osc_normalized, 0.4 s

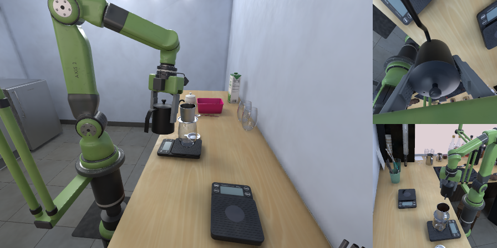R 240 26 222, -9 -20 -97, 90 -44 0, 72. Camera 366 -510 459, -8 90 -43, 100 9 0

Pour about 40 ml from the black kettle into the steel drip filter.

[-0.003, 0.001, 0.045, -0.207, 0.099, 0.000, -0.20]
